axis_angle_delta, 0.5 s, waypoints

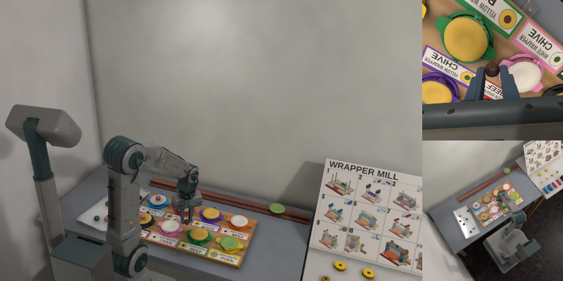R 358 -87 87, 0 1 -100, -64 77 1, 22. Base. Camera -743 -559 1071, 84 29 -46, 34 -94 3

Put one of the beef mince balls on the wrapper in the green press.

position: 0.0 -5.4 -3.0; rotation: -0.99 -0.05 -0.15 0.3; gripper: 2.1
base: 0.0 0.0 0.0
